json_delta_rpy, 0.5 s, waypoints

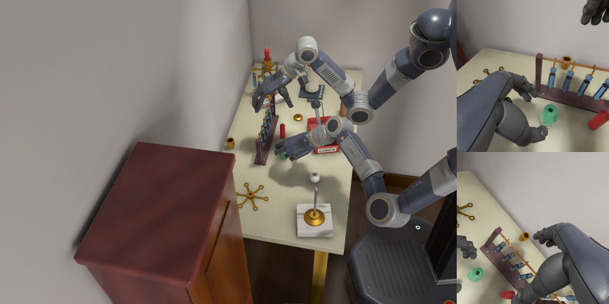R 540 -275 206, 0 0 -100, 100 0 0, 96, tips 15 -12 123, 21 106 124, 4 106 125, -13 107 122, -28 104 102. L 503 -189 88, 17 -55 -82, -96 -30 0, 50, tips 15 -14 124, 24 -79 125, 7 -80 125, -10 -40 66, -21 -39 60. Base. Camera 645 855 1215, 5 -68 -73, -99 5 -11

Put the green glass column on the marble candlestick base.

{"right": {"position": {"x": 0.0, "y": -0.1, "z": -0.1}}, "left": {"position": {"x": 10.3, "y": -28.4, "z": -44.7}, "thumb": {"thumb_x": 0.1, "thumb_y": 0.3, "thumb_z": 0.0}, "index": {"index_x": 0.0, "index_y": -0.6, "index_z": 0.2}, "middle": {"middle_x": 0.2, "middle_y": 0.3, "middle_z": 0.1}, "ring": {"ring_x": -0.1, "ring_y": -0.2, "ring_z": 0.6}, "little": {"little_x": 0.2, "little_y": 0.0, "little_z": 0.0}}, "base": {"forward": 0.1, "left": 0.0, "turn_left": 0.0}}
